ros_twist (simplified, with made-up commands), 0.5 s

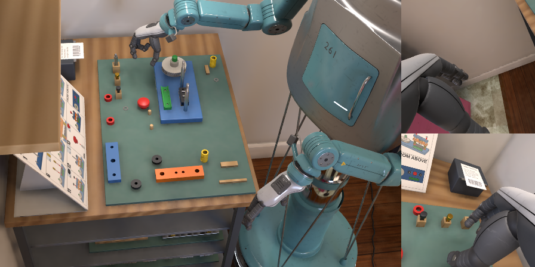R 370 -519 909, 18 10 -98, 52 -85 1, 30, tips 15 15 125, 15 76 125, 6 44 74. L 390 124 921, 0 0 -100, -100 0 0, 96, tips 15 12 123, 21 -106 124, 4 -106 125. Base. Camera 1028 626 2105, -41 -51 -76, -83 55 8

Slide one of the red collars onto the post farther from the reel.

right_twist: {linear: {x: 0.200, y: 0.000, z: -0.070}, angular: {x: 0.20, y: -0.31, z: -0.15}}
right_gripper: {position: 0.023}
right_thumb: {thumb_x: 0.000, thumb_y: 0.003, thumb_z: 0.000}
right_index: {index_x: 0.000, index_y: -0.004, index_z: 0.000}
right_middle: {middle_x: 0.000, middle_y: 0.000, middle_z: 0.000}
left_twist: {linear: {x: 0.000, y: 0.000, z: 0.000}, angular: {x: 0.00, y: 0.00, z: 0.00}}
left_gripper: {position: 0.096}
left_thumb: {thumb_x: 0.000, thumb_y: 0.000, thumb_z: 0.000}
left_index: {index_x: 0.000, index_y: 0.000, index_z: 0.000}
left_middle: {middle_x: 0.000, middle_y: 0.000, middle_z: 0.000}
cmd_vel: {linear: {x: 0.000, y: 0.000}, angular: {z: 0.000}}
